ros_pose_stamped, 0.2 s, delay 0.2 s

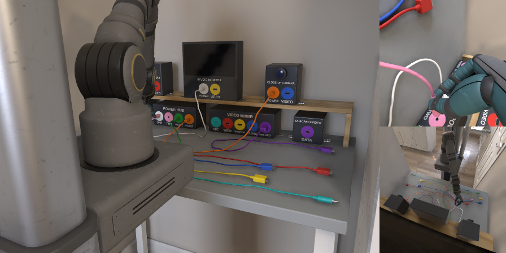R 543 264 84, 64 -19 -74, 11 98 -16, 0, tips 13 32 105, 14 47 105, 6 37 55. Base. Camera -379 -392 363, 84 46 -28, 47 -88 -3
pose: {position: {x: 0.5434, y: 0.2637, z: 0.0837}, orientation: {x: 0.022, y: 0.933, z: -0.092, w: 0.346}}
gripper: {position: 0.0000}
thumb: {thumb_x: 0.0129, thumb_y: 0.0324, thumb_z: 0.1046}
index: {index_x: 0.0138, index_y: 0.0473, index_z: 0.1055}
middle: {middle_x: 0.0055, middle_y: 0.0370, middle_z: 0.0548}
base: {forward: 0.0000, left: 0.0000, turn_left: 0.000}

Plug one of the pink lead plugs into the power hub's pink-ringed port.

pose: {position: {x: 0.6287, y: 0.2878, z: 0.0484}, orientation: {x: 0.005, y: 0.929, z: -0.006, w: 0.370}}
thumb: {thumb_x: 0.0140, thumb_y: 0.0391, thumb_z: 0.1026}
index: {index_x: 0.0147, index_y: 0.0408, index_z: 0.1034}
middle: {middle_x: 0.0055, middle_y: 0.0369, middle_z: 0.0546}
